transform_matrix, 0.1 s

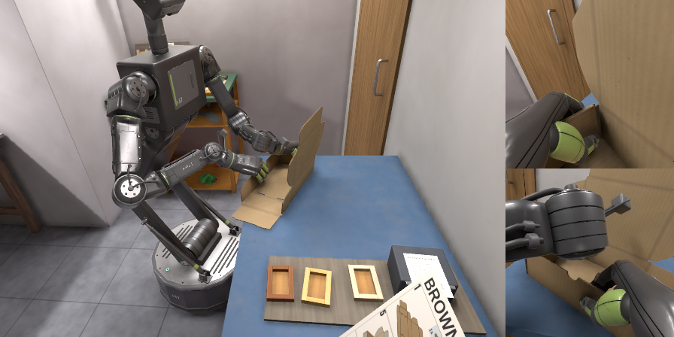R 399 -39 39, 14 50 -86, 96 14 23, 0, tips 22 48 121, 20 59 125, 5 55 124, -13 50 120, -28 54 109. L 552 96 29, 55 7 -84, -35 -89 -30, 4, tips 17 -41 122, 21 -64 124, 3 -56 127, -13 -55 122, -27 -56 109. Base. Camera 801 -938 694, -36 76 -54, 92 39 -6
right matrix: -0.235 0.963 0.135 0.399 0.857 0.140 0.496 -0.039 0.458 0.233 -0.858 0.039; gripper: 0.000; thumb: 0.022 0.048 0.121; index: 0.020 0.059 0.125; middle: 0.005 0.055 0.124; ring: -0.013 0.050 0.120; little: -0.028 0.054 0.109
left matrix: 0.762 -0.349 0.546 0.552 -0.455 -0.888 0.068 0.096 0.461 -0.300 -0.835 0.029; gripper: 0.004; thumb: 0.017 -0.041 0.122; index: 0.021 -0.064 0.124; middle: 0.003 -0.056 0.127; ring: -0.013 -0.055 0.122; little: -0.027 -0.056 0.109
base: 0.000 0.000 0.000

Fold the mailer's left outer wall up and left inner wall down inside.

right matrix: -0.215 0.970 0.117 0.399 0.866 0.134 0.482 -0.040 0.452 0.205 -0.868 0.027; thumb: 0.021 0.078 0.103; index: 0.020 0.036 0.115; middle: 0.005 0.046 0.119; ring: -0.012 0.048 0.120
left matrix: 0.728 -0.337 0.597 0.552 -0.454 -0.889 0.052 0.097 0.513 -0.309 -0.801 0.016; gripper: 0.000; thumb: 0.017 -0.049 0.119; index: 0.021 -0.059 0.123; middle: 0.005 -0.046 0.122
base: 0.000 0.000 0.001
